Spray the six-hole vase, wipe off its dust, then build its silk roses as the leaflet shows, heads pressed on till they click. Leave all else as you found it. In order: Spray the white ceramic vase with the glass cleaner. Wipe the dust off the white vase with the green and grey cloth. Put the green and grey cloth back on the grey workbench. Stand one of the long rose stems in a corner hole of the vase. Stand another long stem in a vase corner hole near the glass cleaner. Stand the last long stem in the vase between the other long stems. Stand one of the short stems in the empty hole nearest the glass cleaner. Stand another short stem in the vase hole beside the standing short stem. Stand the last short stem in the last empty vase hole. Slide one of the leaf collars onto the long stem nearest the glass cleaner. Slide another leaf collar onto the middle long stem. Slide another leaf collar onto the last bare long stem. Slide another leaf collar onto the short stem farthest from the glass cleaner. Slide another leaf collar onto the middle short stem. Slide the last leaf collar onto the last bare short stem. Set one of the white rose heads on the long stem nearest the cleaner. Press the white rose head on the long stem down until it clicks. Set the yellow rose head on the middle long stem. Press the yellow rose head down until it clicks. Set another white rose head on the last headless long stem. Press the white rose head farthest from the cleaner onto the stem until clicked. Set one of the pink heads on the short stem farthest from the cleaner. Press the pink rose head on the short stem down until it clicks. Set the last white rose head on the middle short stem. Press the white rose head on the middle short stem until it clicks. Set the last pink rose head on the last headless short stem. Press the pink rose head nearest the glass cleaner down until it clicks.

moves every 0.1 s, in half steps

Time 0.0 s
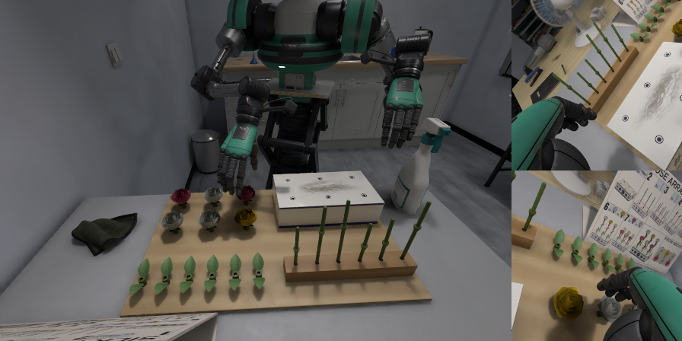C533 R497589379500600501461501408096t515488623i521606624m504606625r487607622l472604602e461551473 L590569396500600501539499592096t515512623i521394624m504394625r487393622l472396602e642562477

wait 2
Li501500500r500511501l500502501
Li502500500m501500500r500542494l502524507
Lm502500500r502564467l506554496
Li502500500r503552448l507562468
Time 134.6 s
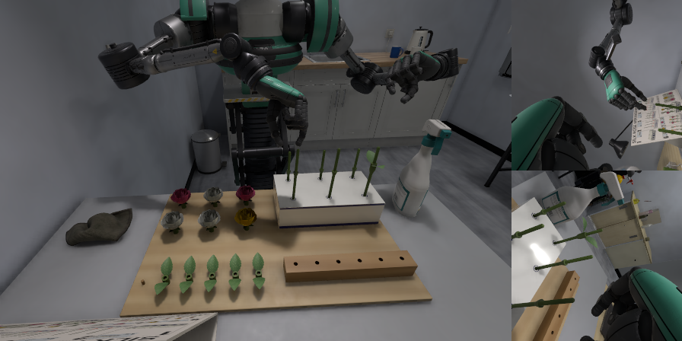C533 R519560369501587451600496496014t515526624i515568625m506543573r490540567l479539559e417526422 L589543395455546423583554483010t515471624i515435625m506457574r490460566l478461559e616556502

R397526473
R408542464
R415554456500502503500
R419562452e475502526
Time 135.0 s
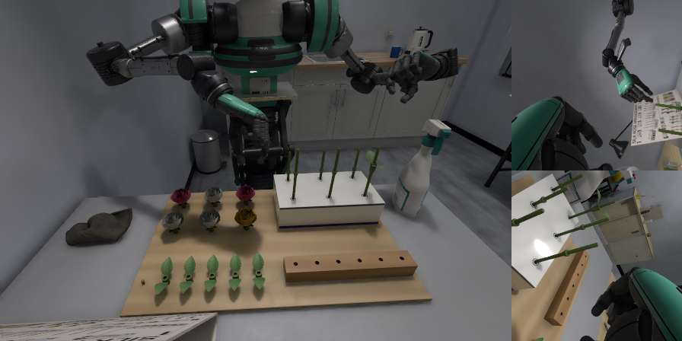C533 R501566363501587451600497496014t515526624i515568625m506543573r490540567l479539559e405526430 L589543395455546423583554483010t515471624i515435625m506457574r490460566l478461559e616556502

R424564451497500503500e481502521
R424562451497500503500
R425564453
R425564453498502501500
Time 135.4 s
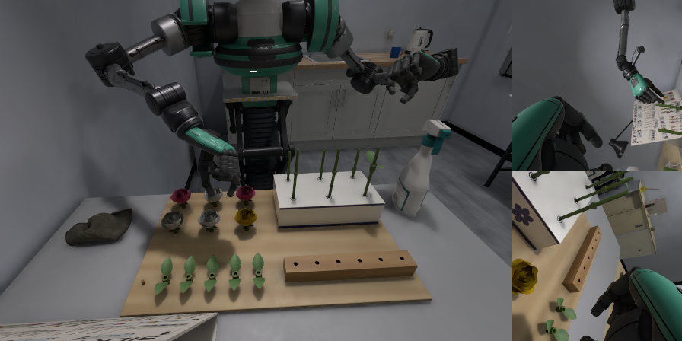C533 R483582351499587450600498496014t515526624i515568625m506543573r490540567l479539559e402528434 L589543395455546423583554483010t515471624i515435625m506457574r490460566l478461559e616556502

R424564451497502503500
R424564451
R425564453497500503500
R425562453
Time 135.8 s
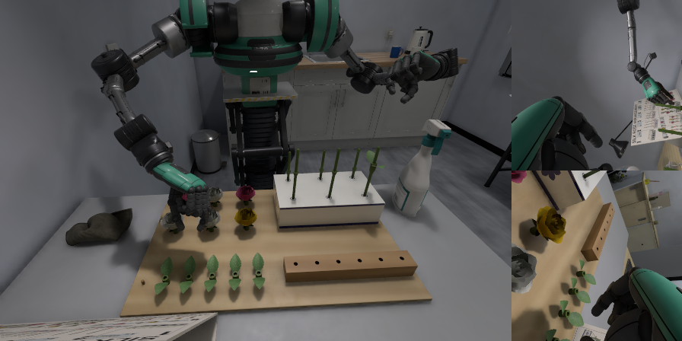C533 R469594342498586450600499495014t515526624i515568625m506543573r490540567l479539559e404533435 L589543395455546423583554483010t515471624i515435625m506457574r490460566l478461559e616556502

R426560454497500503500
R440550461
R457536473
R477518488
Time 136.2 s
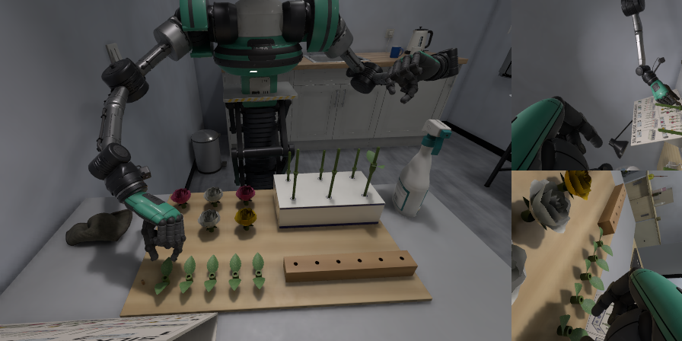C533 R455606333498586449600499495014t515526624i515568625m506543573r490540567l479539559e411539432 L589543395455546423583554483010t515471624i515435625m506457574r490460566l478461559e616556502

R492506496500502503500
hold
R500498500498500501500
hold
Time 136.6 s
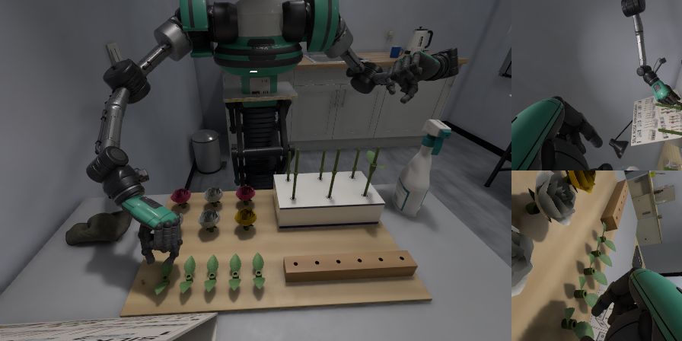C533 R453607332497586448600500494014t515526624i515568625m506543573r490540567l479539559e411539432 L589543395455546423583554483010t515471624i515435625m506457574r490460566l478461559e616556502

hold
R504516489
R508534481
R509542482
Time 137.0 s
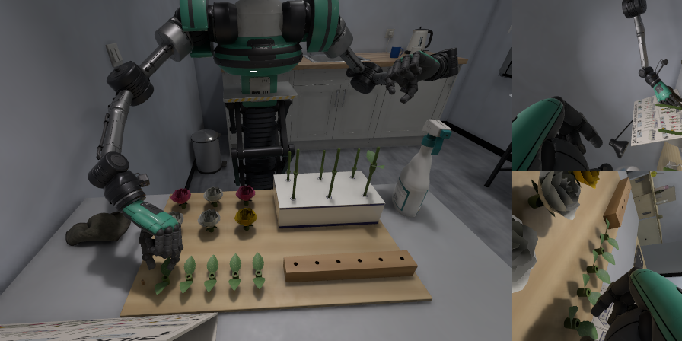C533 R454611330497585448600500495014t515526624i515568625m506543573r490540567l479539559e415541430 L589543395455546423583554483010t515471624i515435625m506457574r490460566l478461559e616556502

R504540489t500502500i500497500
R502532496t500504500i500495500
R500520500i500495500
Rt500504500i500495500
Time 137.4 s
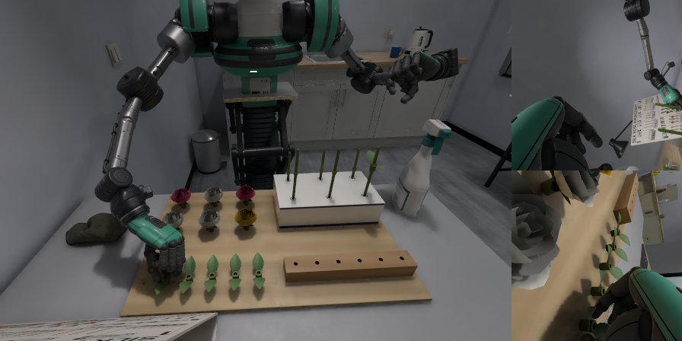C533 R454618328497585448600500495009t515530624i515564626m506543574r490540567l479539559e421544428 L589543395455546423583554483010t515471624i515435625m506457574r490460566l478461559e616556502

Rt500503500i501495500
R500500500t500503500i501495500
Rt500503500i501494500
Rt500503501i500499500
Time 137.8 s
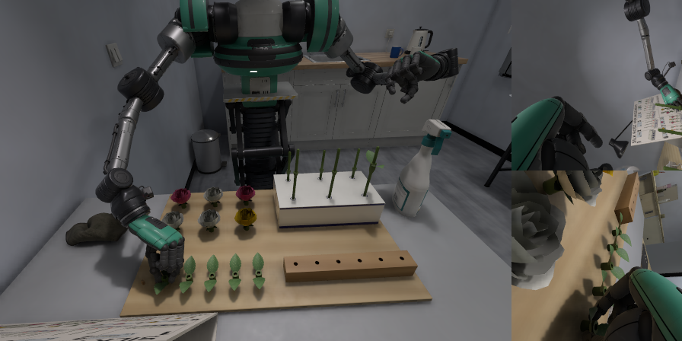C533 R454618328497585448600500495004t515532624i516559626m506543574r490540567l479539559e421544428 L589543395455546423583554483010t515471624i515435625m506457574r490460566l478461559e616556502

Rt500502500i500496499r500500499
Rt501506498i501493497m500500498r500500498l500500498
Rt501509496i502489496m500500497r500500497l501500497
Rm500500497r500500497
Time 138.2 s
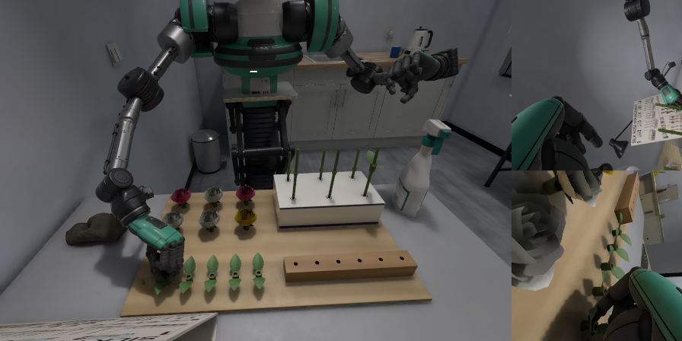C533 R454618328497585448600500495002t515533624i516558626m506543573r490540565l478539559e421544428 L589543395455546423583554483010t515471624i515435625m506457574r490460566l478461559e616556502

R498498501t500510497i501489496m500500497r500500497l501501497
R498486501i501489497m500500497r500500497e489490499
R498470501m500500497r500500497l500500498e476482502
R499446514m500500497r500500497l500500498
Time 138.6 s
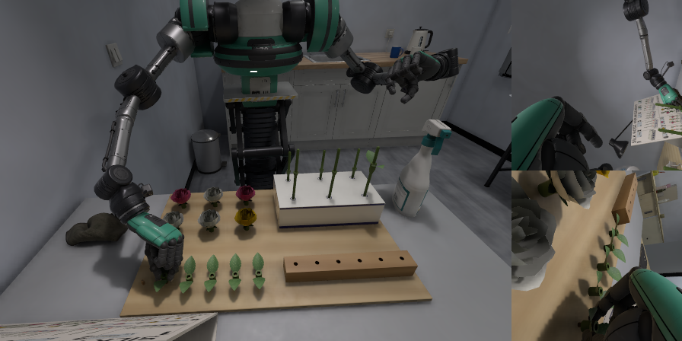C533 R454615328497585448600500495001t515534624i516558626m506544569r490540561l479540555e419542428 L589543395455546423583554483010t515471624i515435625m506457574r490460566l478461559e616556502

R500430531
R508416545500498497500m500500497r500501497l500501498
R520414553
R542422551
